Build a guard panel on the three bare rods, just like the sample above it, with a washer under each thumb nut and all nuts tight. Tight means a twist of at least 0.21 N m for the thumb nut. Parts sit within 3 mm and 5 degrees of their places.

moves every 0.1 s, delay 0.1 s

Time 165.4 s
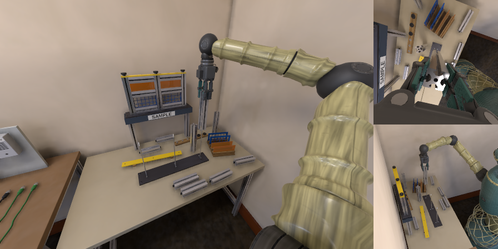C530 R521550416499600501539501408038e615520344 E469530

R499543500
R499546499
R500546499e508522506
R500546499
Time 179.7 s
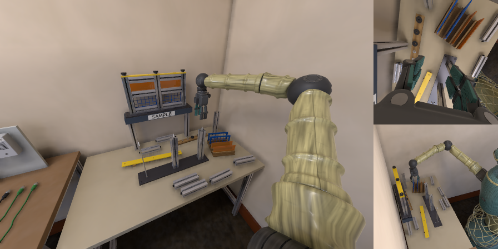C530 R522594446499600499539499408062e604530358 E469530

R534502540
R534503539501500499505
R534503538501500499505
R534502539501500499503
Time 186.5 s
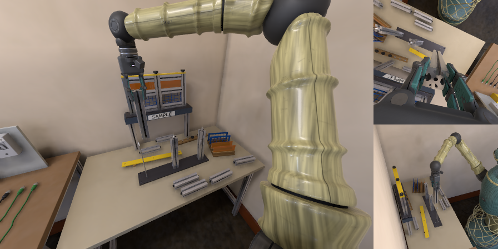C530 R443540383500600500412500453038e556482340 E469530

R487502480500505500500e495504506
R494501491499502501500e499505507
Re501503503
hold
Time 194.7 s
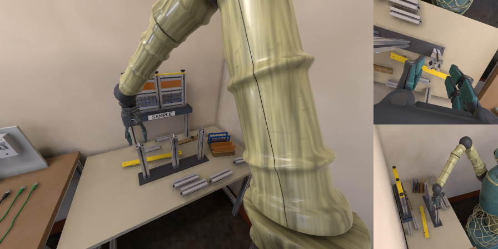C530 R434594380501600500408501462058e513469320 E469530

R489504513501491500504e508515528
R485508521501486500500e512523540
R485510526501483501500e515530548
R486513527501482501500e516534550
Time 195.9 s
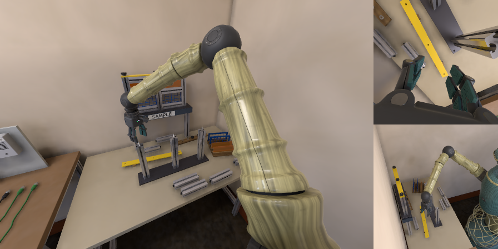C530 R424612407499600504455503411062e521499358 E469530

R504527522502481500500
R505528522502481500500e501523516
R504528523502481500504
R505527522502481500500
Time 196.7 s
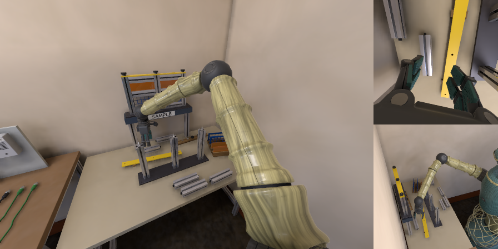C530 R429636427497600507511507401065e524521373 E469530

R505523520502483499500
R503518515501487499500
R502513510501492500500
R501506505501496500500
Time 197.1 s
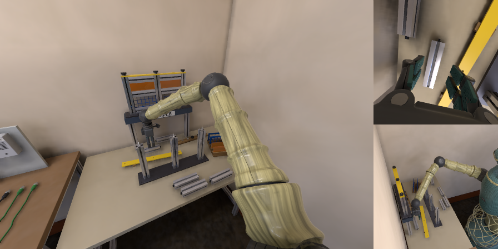C530 R431646436496600509534509407063e525532378 E469530

R501501501501499500504
hold
hold
R499499500500500500497
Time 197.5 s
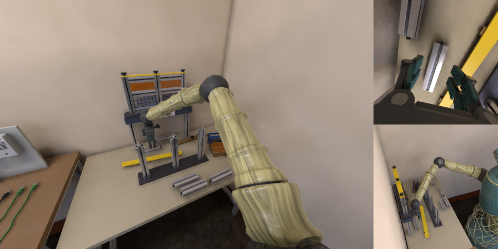C530 R431648437496599509538510408067e525533379 E469530

hold
hold
hold
R500510500e495503501
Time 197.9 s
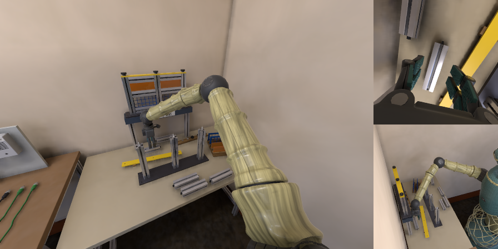C530 R431648437496599509538510408064e525533379 E469530

R499521501e491508502
R498528502e491514504
R498528502
R499523501501500500500
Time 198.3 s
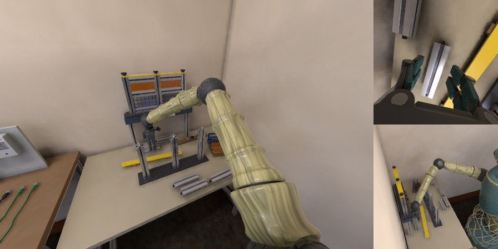C530 R431656438496599509538510408064e522537380 E469530

R499516501
R499508500
hold
hold
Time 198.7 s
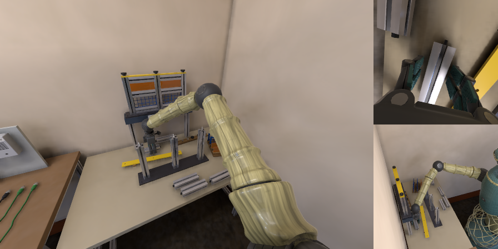C530 R430663438496599510538511408064e520541381 E469530

R500499500500500500463
hold
hold
hold
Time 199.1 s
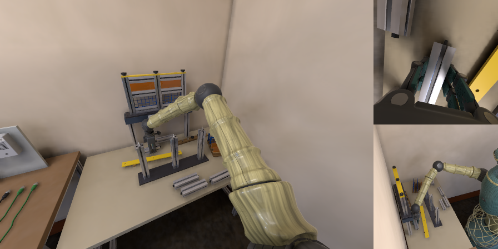C530 R430663438496599510538511408041e520541381 E469530

hold
hold
R501490498
R503478495
R506465487
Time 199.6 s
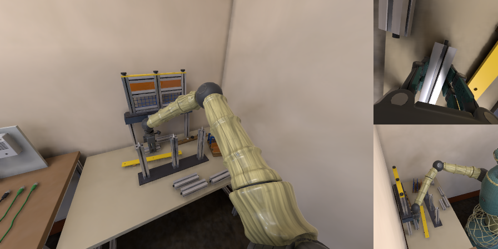C530 R431661438496599510538511408038e521540380 E469530

R510457479499500500500
R512454476498500499500e521466488
R512456475e520467487
R513457475498500499500e522469487
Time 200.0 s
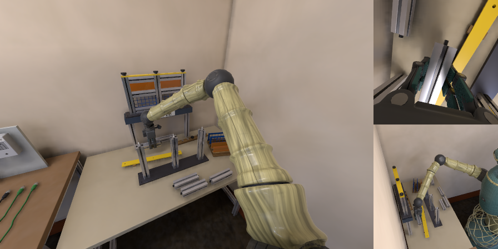C530 R435643429496600509538510408038e529528377 E469530

R514455475e524470486
R514456475498500499500e524473486
R513456475e523475485
R512457475498500499500e523476485
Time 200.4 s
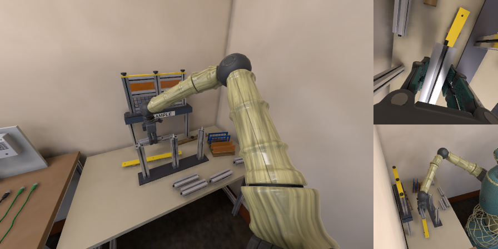C530 R440627420497600508538508408038e539514370 E469530

R512457475e523477484
R513456475498500500500e523477483
R513456475498500499500
R512458476498500499500
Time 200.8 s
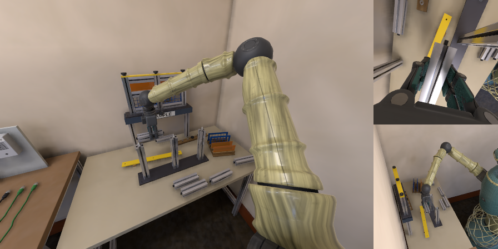C530 R446607408497600506538506408038e549504363 E469530

R511463478498500499500
R509472483
R506480489
R502490495
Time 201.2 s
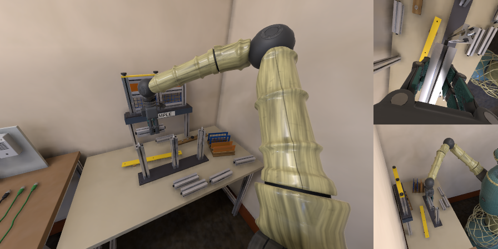C530 R450593399498600504538504408038e557497356 E469530

hold
hold
R500499499
hold
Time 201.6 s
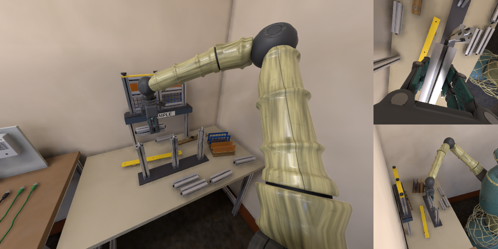C530 R451591399499600504538504408038e558496355 E469530

hold
hold
R499498499
hold
hold
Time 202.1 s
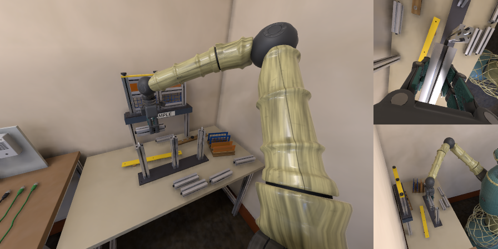C530 R450591398499600504538504408038e558496355 E469530

hold
R506503495499500500500
R512508489
R516511486499500500500
R516512484
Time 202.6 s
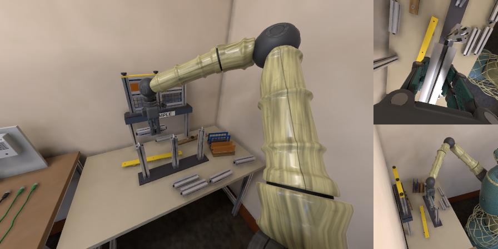C530 R453593396499600503538503408038e561497355 E469530

R514512486498500500500e512501497
R512511490
R506509494
R502507498
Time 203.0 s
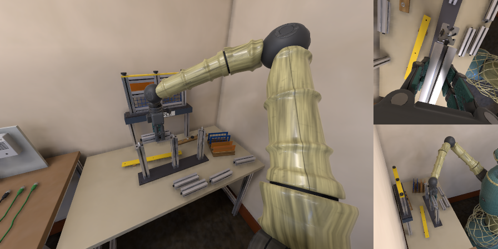C530 R459598391499600501538502408038e566497354 E469530

R500507499
R500507499
R500508500
R499508500
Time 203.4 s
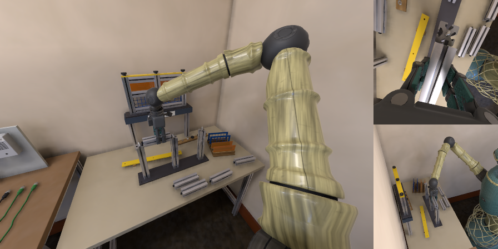C530 R460602390499600501538501408038e566498355 E469530

hold
R500500499
hold
hold
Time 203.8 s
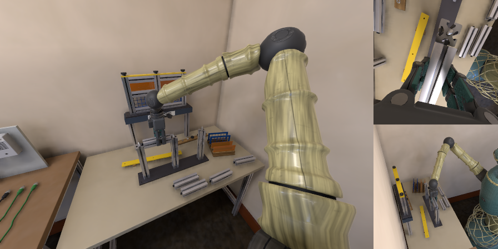C530 R460605390499600501538501408038e566499355 E469530

R499509500500499500500
R499520500
R500532500
R500539499
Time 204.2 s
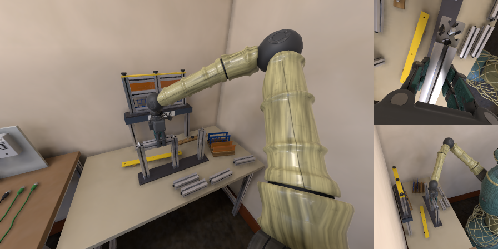C530 R460609390499600501539501408038e564500357 E469530

R500542499
R500542500e484512512
R500542500
R500541499
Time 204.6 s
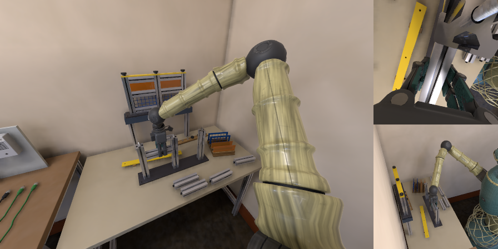C530 R460628390499600501539501408038e559506363 E469530

R500542499
R500542499
R500539499
R500533499
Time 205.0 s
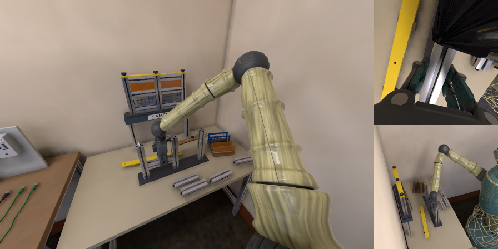C530 R459647390499600501539501408038e552514369 E469530

R500523499
R500515500e490505503
R500510500e492503502
R500507500e496504502
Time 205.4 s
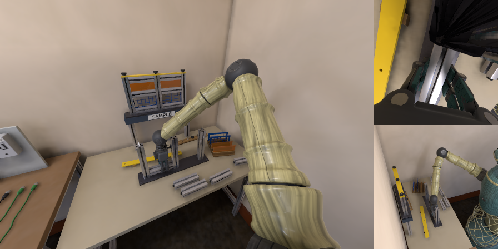C530 R460659390499600501539501408038e546519372 E469530

R500504499
hold
hold
R500500500500500500500
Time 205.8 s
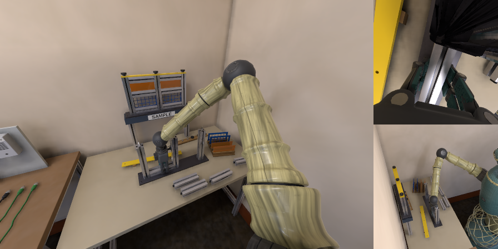C530 R459661390499600501539501408038e545520373 E469530

R500501500500500500516
hold
hold
hold
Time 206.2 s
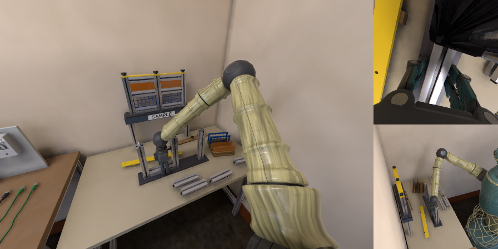C530 R460661390499600501539501408054e545520373 E469530

R500498500
R500488499
R500476499
R500461500
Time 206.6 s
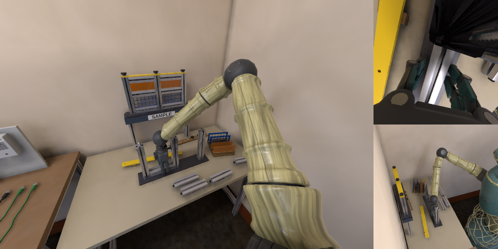C530 R460658390499600501539501408054e546519372 E469530

R499451500
R499446499
R500447499e518478483
R500446500
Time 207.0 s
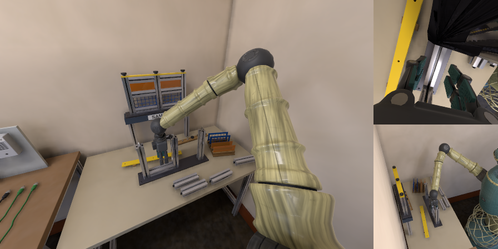C530 R460640390499600501539502408054e555511367 E469530

R500449497500500499504
R503462485
R507478472
R512494460
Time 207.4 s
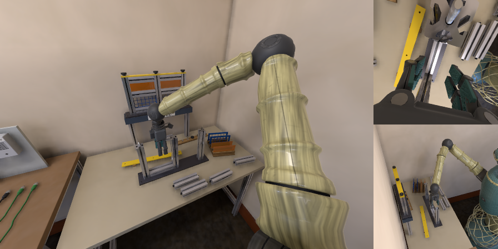C530 R461618385499600501539502408058e562502359 E469530

R517506455499499500500e512489488
R526514459e517493490
R534516467e525499491
R542517481499500499504
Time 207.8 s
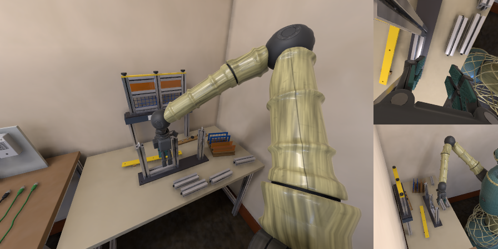C530 R470621368499600501540502408058e569498354 E469530

R547517493
R549517503
R550517508500499500500
R550516510
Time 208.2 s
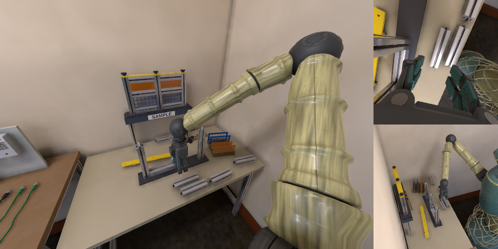C530 R490629365499600501540501408062e586502350 E469530

R550516510
R550516510500500498500
R550516511
R550516511e544523480
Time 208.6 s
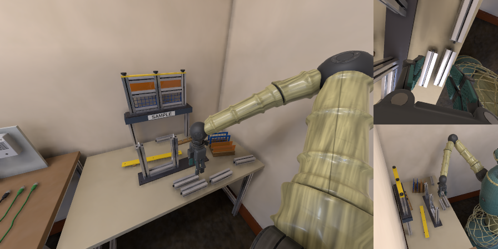C530 R509635368499600500541501409062e609513344 E469530

R548515510500500499504e540521478
R537511507e529515482
R524507505
R518506505500499498497e502492491
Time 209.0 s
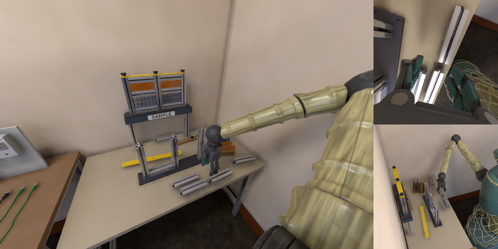C530 R529642371498600500541501409066e626523334 E469530

R518506504e481464491
R519505504e471452491
R525506505e468451490
R536510507e469456489
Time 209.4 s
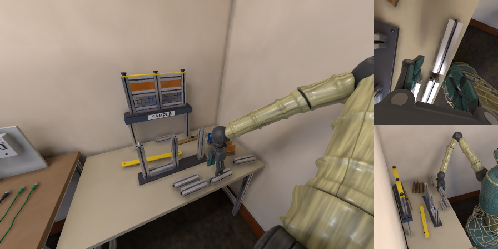C530 R537644373500600500542500409063e622512330 E469530

R537510508e477469491
R527508506e488484495
R514504503
R504501501
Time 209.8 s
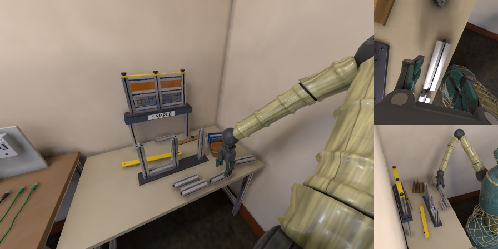C530 R551648376499600500542500409063e612499327 E469530

hold
hold
R500500499
hold
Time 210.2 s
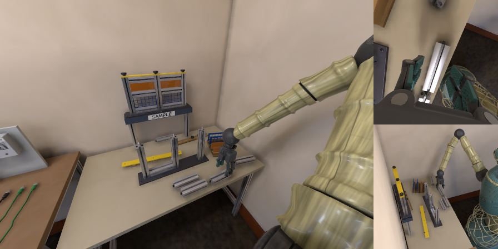C530 R552648376500600500542500409063e612499327 E469530

R500502499e494497502
R501510499e482494510
R501519498e470492519
R500526499e459492526
